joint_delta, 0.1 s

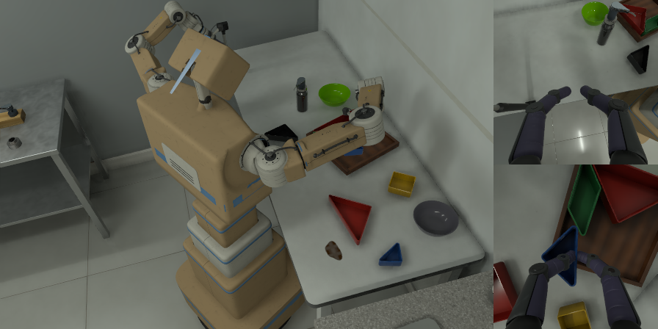R joints 103 28 -107 71 -71 24 132, 484 -224 108, -2 27 -96, 100 6 0, 0, tips 0 -6 145, 0 7 146. L joints 91 78 -62 96 -80 14 165, 451 430 242, 48 -38 -79, -62 -79 0, 14, tips 0 15 147, 0 -15 147. Torso joints 423. Base. Camera -504 -906 1290, 40 56 -73, 73 -67 -11

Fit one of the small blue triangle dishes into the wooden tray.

R497492501479524475621500t500524485i500463474 L501500500500499500500500t500501500i500499500 B500500500
